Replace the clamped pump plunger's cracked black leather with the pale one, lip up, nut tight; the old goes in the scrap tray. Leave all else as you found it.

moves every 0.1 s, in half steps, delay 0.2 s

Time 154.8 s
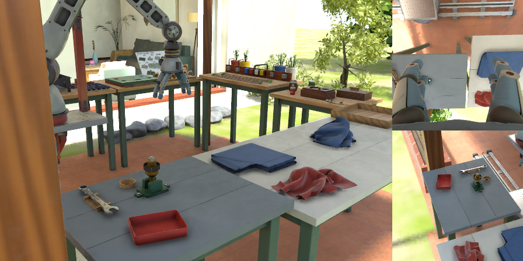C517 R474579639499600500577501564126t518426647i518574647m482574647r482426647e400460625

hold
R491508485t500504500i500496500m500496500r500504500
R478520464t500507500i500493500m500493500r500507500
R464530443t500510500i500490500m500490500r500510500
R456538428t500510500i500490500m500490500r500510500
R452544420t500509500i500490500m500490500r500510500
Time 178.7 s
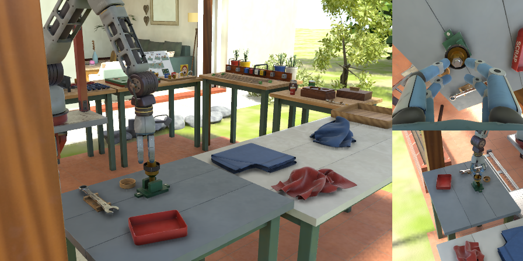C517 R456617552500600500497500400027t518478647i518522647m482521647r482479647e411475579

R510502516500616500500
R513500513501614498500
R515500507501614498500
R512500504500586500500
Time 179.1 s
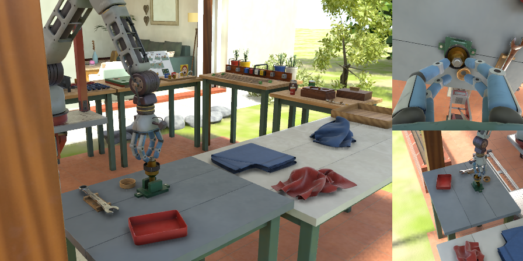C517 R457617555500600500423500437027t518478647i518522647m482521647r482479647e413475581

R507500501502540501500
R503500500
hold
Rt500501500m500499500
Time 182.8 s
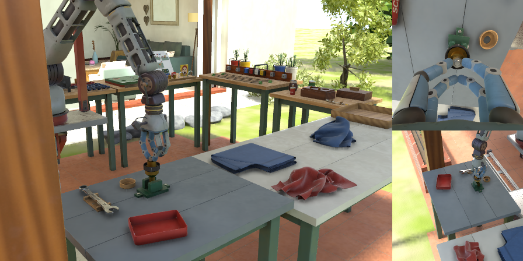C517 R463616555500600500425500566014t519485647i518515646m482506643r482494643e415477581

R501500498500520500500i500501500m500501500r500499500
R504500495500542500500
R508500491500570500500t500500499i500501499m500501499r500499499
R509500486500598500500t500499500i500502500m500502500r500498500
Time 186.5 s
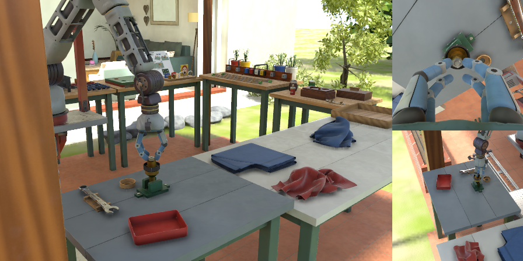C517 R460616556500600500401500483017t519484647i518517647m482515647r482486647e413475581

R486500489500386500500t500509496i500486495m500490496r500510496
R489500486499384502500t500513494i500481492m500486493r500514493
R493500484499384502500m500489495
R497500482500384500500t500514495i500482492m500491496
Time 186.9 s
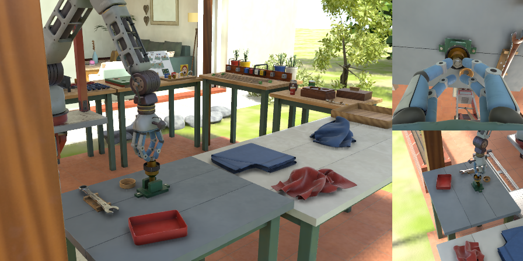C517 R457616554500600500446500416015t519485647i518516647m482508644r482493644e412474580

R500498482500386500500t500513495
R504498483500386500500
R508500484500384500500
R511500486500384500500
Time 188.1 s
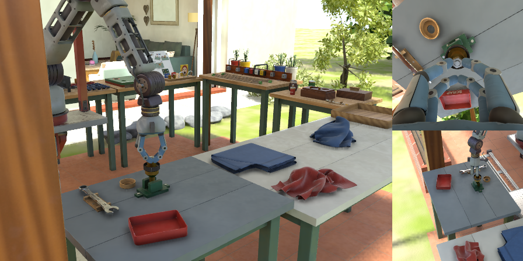C517 R462616548500600500591500542014t519485647i518515647m482506643r482494643e414478577

R510500516500384500500
R506500518500384500500
R502498517500384500500
R499500517498386499500
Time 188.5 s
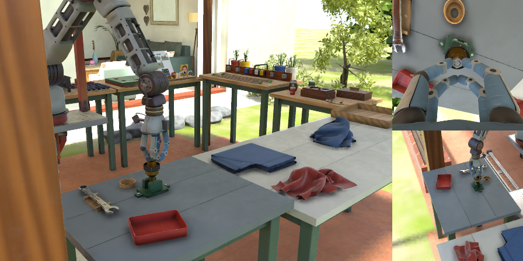C517 R465616550500600500529500596014t519485647i518515647m482506643r482494643e415478579

R496500517498386499500
R492498516499386502500
R491500511499414502500
R496500505500460500500
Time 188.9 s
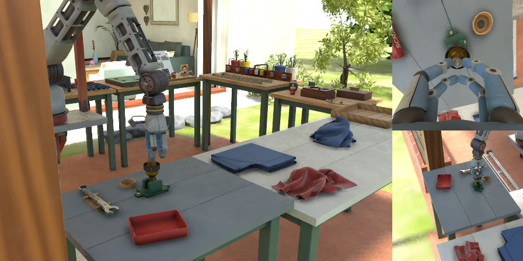C517 R464616554500600500447500585014t519485647i518515647m482506643r482494643e415477581

hold
hold
Rt499512495i501483493m500492497
R500500500500502500500t500506498i500492498m500496499r500504499
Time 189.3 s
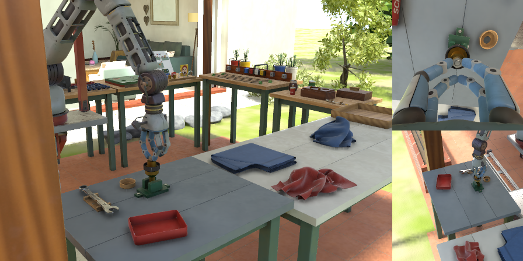C517 R463616555500600500425500567014t519485647i518515647m482506643r482494643e415476581

R500500500500508500500t501500500i500500501m500500499r500500501
R504500498500528500500t500499500i500501500m500501500r500499500
R505500494500552500500
R507500488500582500500t500499500i500501499m500501500r500499499
R507500485501606498500i500501500m500501500r500498500
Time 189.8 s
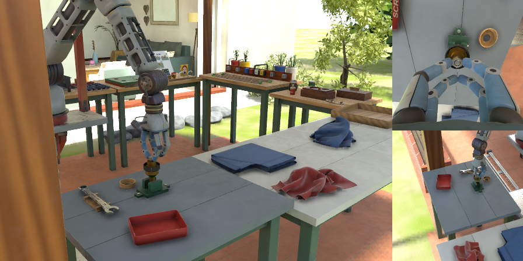C517 R464616555500600500436500577017t519483647i518516647m482508644r482493644e415477581

R504500483501616498500t500495499i500505499m500506500r500494500
R500500482500620500500t500494499i500506499m500510502r500489502
R497500482500620500500m500511502r500489502
R493500484500620500500t500499500i500501500m500508502r500492502
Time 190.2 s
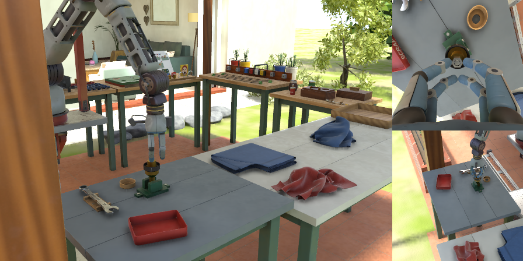C517 R465616551500600500508500600023t519480647i518519647m482511644r482490644e415478579

R487500484501620498500m500505501r500495501
R484500487501618498500m500503501r500497501
R484498492500618500500
R483500496500620500500t499501500
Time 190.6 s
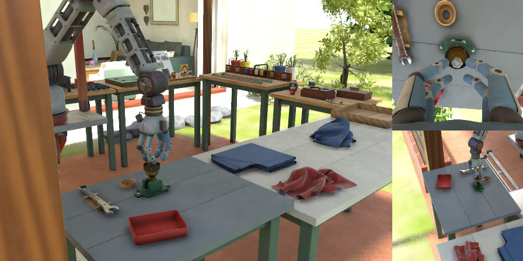C517 R463616548500600500582500557028t519478647i518522646m482520646r482480646e414478577

R480500499500620500500
R482500503501620498500
R484500507501618498500
R486500511500618500500
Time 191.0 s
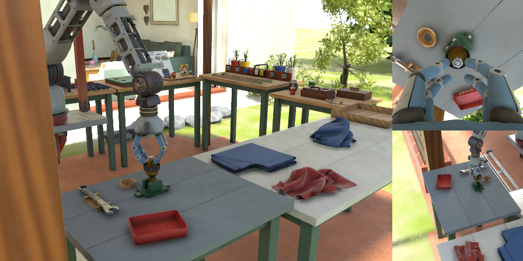C517 R459616547500600500596500472027t518479647i518522646m482521646r482479646e412476577

R487500516500620500500
R490500518500620500500
R496500517501620498500
R500500518501618498500
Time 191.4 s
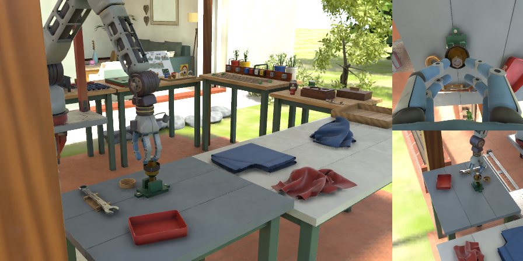C517 R456616550500600500539500408027t518479646i518522646m482521646r482479646e411475578

R503500518500618500500
R508500519502620501500
R510500516501620498500
R514500511500620500500
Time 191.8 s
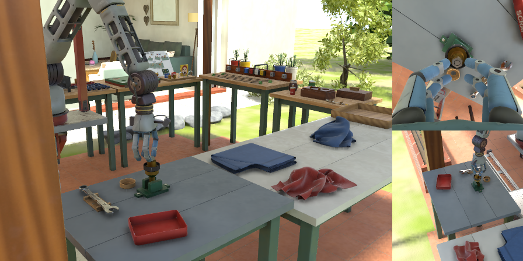C517 R456616554500600500454500411027t518479646i518522646m482521646r482479646e412474580

R516500508500620500500
R517502504500610500500
R512500502500570500500
R504500501500526500500
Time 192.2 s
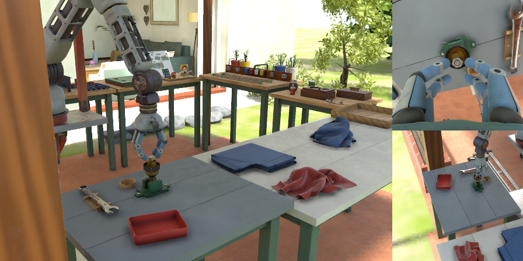C517 R459616556500600500402500479027t518479646i518522646m482521646r482479646e413475582

hold
hold
R498500499500496500500t500501500i500499500m500499500r500501500
R498500499500484500500t500505500i500495500m500495500r500505500
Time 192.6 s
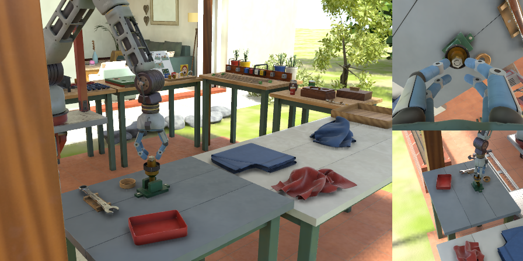C517 R460616556500600500400500499027t518479646i518522646m482521646r482479646e414475582

R493500496500446500500t500508500i500492500m500492500r500508500
R485498496500408500500t500505500i500491500m500496500r500505500
R484498492500390500500t500505500i500495500m500495500r500505500
R485500490500386500500t500502500i500499500m500499500r500501500
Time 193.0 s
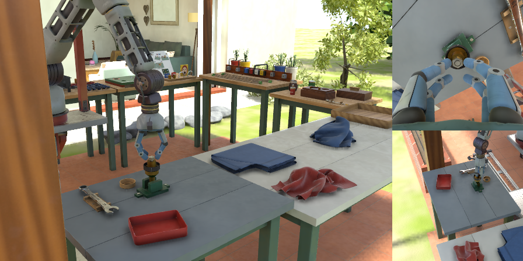C517 R459616556500600500404500472017t518484647i518517647m482516646r482484647e413474581

R487500487500386500500t500507498i500493497m500493498r500507498
R491500485500386500500t500511495i500486494m500488495r500512495
R494502482500386500500t500513494i500482492m500485493r500515493
R497500482499384502500i500483493m500490495
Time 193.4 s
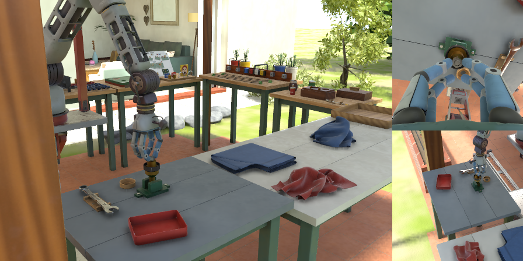C517 R456616554500600500456500410016t518484647i518516647m482512646r482489646e411474580

R502500481499384502500t500514495i500482493m500492497
R507500482500386500500r500508497
R508498484500386500500t500513495m500492497
R511500486500386500500
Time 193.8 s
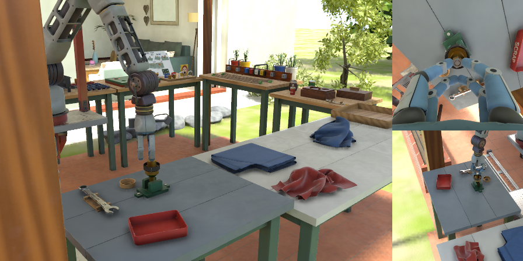C517 R456616550500600500539500408014t518485647i518515646m482506643r482494643e411475578

R514500489500386500500
R516500493498386499500
R518500497498386499500
R518500500499384502500
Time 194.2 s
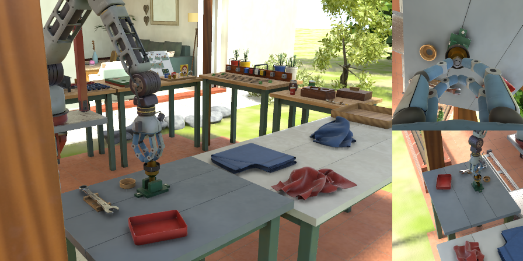C517 R459616547500600500595500468014t519485647i518515647m482506643r482494644e412476577

R517500504499384502500
R515500507500386500500
R514500511500386500500
R513500513498386499500
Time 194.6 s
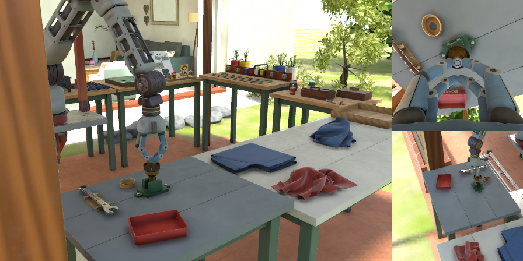C517 R463616548500600500587500550014t519485647i518515647m482506643r482494644e414478577

R509500515498386499500
R505500517500384500500
R502500517500384500500
R497500516500386500500
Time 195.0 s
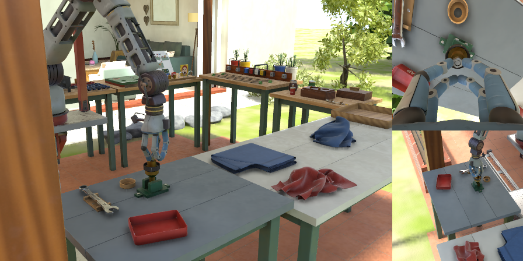C517 R465616551500600500520500598014t518486647i518515647m482506643r482494644e415477579

R493500515498386499500
R491500514498394499500
R494500508499432502500
R497500503499474502500
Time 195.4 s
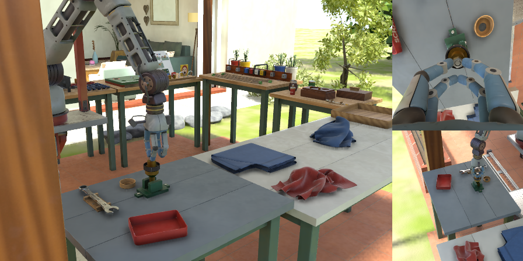C517 R464616554500600500440500580014t518486647i518515647m482506643r482494644e415476581

hold
hold
R500500500500504500500t500509496i501486494m500494497r500506497
R501500498500510500500t500503499i500495498m500498499r500502499
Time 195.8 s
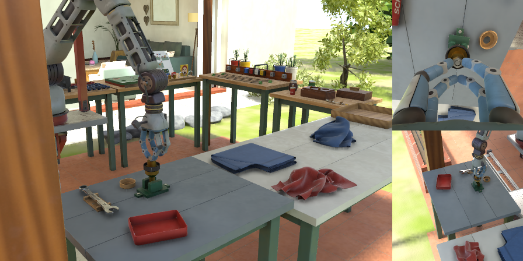C517 R463616555500600500425500566014t518486647i518515647m482506643r482494644e415476581

R503500497501528498500t500499500i500501500m500501500r500499500
R505500494501552498500
R507500488500582500500t500499500i500501500m500501500r500499500
R507500485500604500500i500501500m500501500r500499500
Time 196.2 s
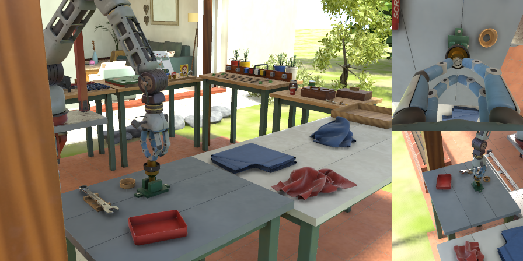C517 R464616554500600500436500577017t518484647i518517647m482507644r482493644e415476581

R504500483500616500500t500497500i500503500m500503500r500497500
R500500482502618501500t500494499i500505499m500509501r500491501
R497500482501618498500t500494499i500505499m500511502r500489502
R494500482501620498500t500497500i500502500m500510502r500490502
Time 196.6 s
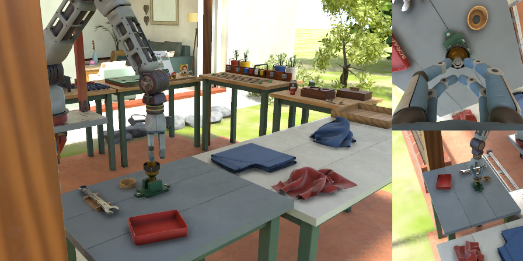C517 R465616551500600500508500600022t518482647i518519647m482509644r482491644e415478579

R489500486500620500500
R484500487500618500500t500501500i500499500m500504501r500496501
R484498492500618500500i500499500
R481500495501620498500
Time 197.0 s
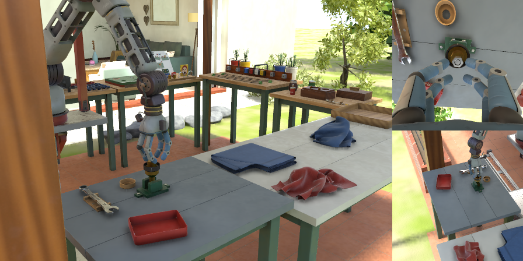C517 R463616548500600500582500557029t518477647i518522647m482520646r482481646e414477577

R482500500500620500500
R481500505502618501500
R484500507501618498500
R484500510501618498500
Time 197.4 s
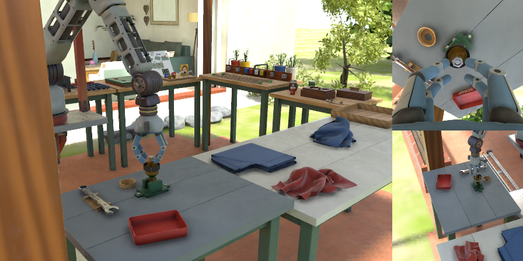C517 R459616547500600500593500463028t518478646i518522647m482521646r482479646e412476577

R489500514500618500500
R492500516502618501500
R495500519500620500500
R499500520500620500500
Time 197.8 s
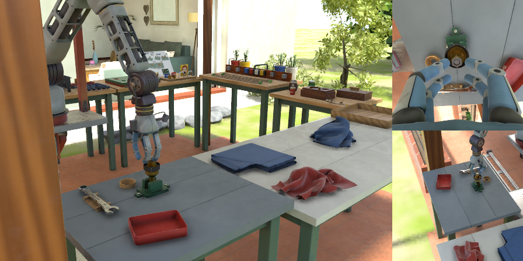C517 R456616550500600500541500409027t518478646i518522647m482521646r482479646e411474578

R505500519501618498500
R506500518501618498500
R510500516500620500500
R513500513502620501500
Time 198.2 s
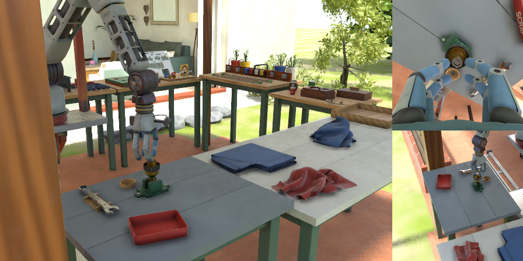C517 R456615553500600500456500410027t518478646i518522647m482521646r482479646e411474580

R516500508503618500500
R517500504500610500500
R512500502500570500500
R504500501500526500500
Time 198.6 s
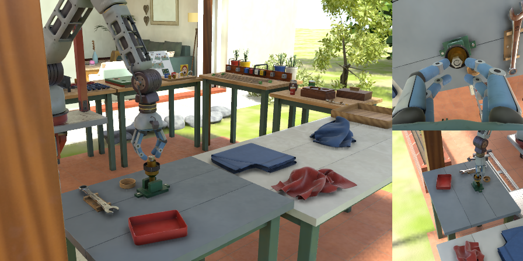C517 R459615556500600500403500477027t518478646i518522647m482521646r482479646e413475582

hold
hold
R498500499500496500500t500501500i500498500m500499500r500501500
R498500499500486500500t500505500i500495500m500496500r500505500
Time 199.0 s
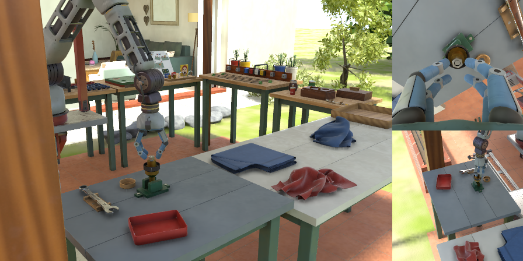C517 R460615556500600500400500497027t518478646i518522647m482521646r482479646e413475582

R491498498500448500500t500508500i500491500m500492500r500508500
R485498496500410500500i500495500m500491500r500505500
R485500493500390500500t500505500i500495500m500496500r500505500
R485502490500386500500t500501499i500498499m500498500r500502500
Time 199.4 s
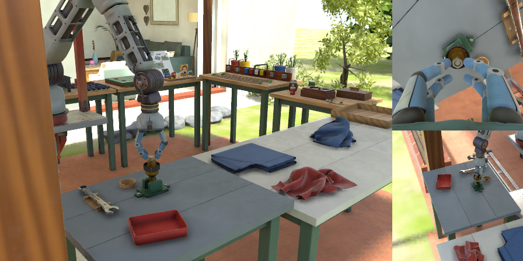C517 R459615556500600500404500471017t518483647i518516647m482517646r482484647e412474581

R487500487500386500500t500505498i500491497m500496498r500506498
R490500484500386500500t500509496i500485494m500489495r500511495
R495500483498386499500t500513494i500482492m500486493r500515493
R498500483498386499500t500513495i500483493m500489495r500511495
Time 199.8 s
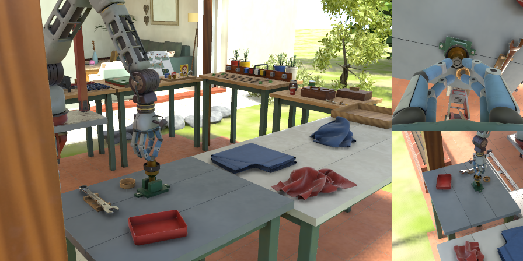C517 R456615553500600500457500410016t518483647i518515647m482512645r482489646e411474580

R501500483499386502500t500513495i500483493
R504500483499386502500
R508500484500386500500
R511500486500386500500
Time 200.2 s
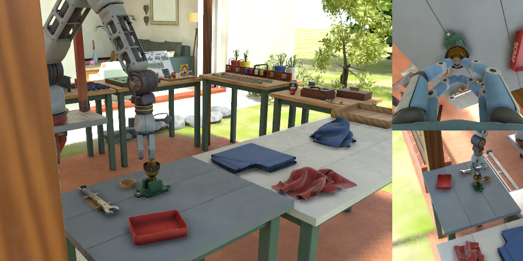C517 R456615550500600500539500408014t519485646i518515647m482506643r482494643e411475578

R514500489500386500500
R516498493498384499500
R517500495498384499500
R518500500499386502500
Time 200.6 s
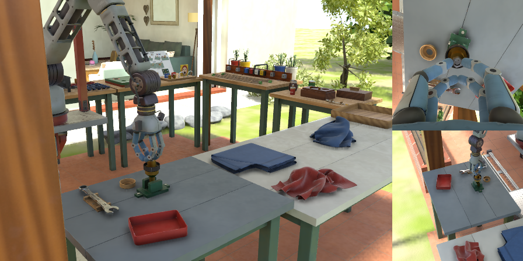C517 R459615547500600501595500468014t519485646i518515647m482506643r482494643e412476577

R517500504499386502500
R515500507498386499500
R514500509498386499500
R513500513500386500500
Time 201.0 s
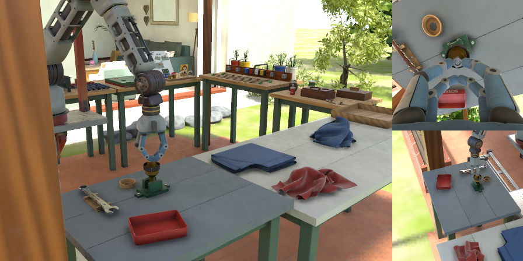C517 R462615548500600500586500550014t519485646i518516647m482506643r482494643e414477577

R510500516499384502500
R506500518498384499500
R502500517498386499500
R497500516500386500500t500511496i501481492
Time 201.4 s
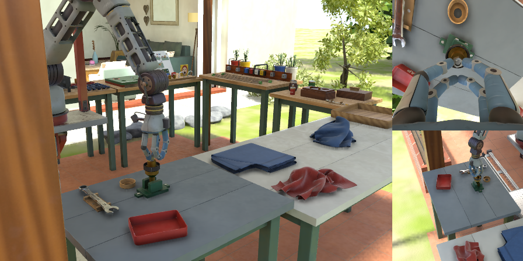C517 R465615551500600500519500598014t519486646i518516647m482506643r482494643e415477579

R495500516499386502500
R491500514500394500500
R492500509500432500500
hold
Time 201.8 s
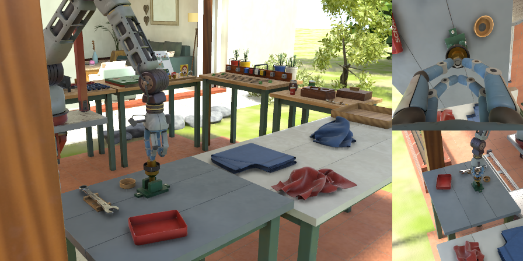C517 R464615554500600500440500580014t519485647i518515647m482506643r482494643e414476581

R500500500500496500500
hold
hold
R510476503
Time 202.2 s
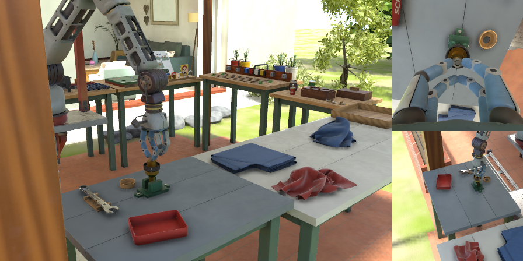C517 R463615555500600500425500567014t519485647i518515647m482506643r482494643e414476581

R524460509
R552492519
R574542527
R584566533
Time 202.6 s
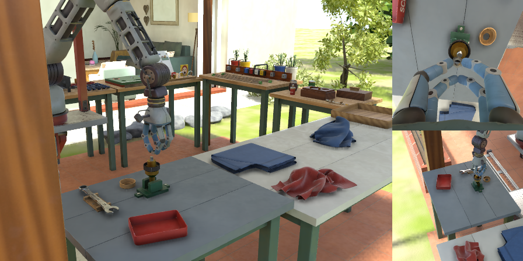C517 R469611557500600500426500567014t519485647i518515647m482506643r482494643e415475584

R582566533
R578572530i501481492
R571578527i501482492
R552584519i501482492
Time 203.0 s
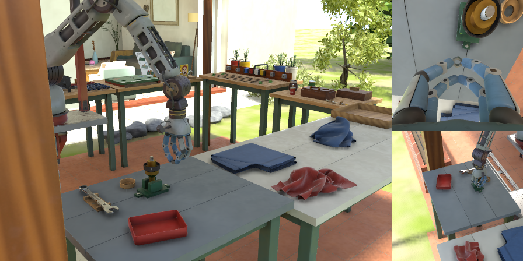C517 R486626563499600500425499567014t519485647i518515647m482506643r482494643e430491585

R532584511i501482492
R515568504i501482493
R504548501i501482493
R500524500i502482493
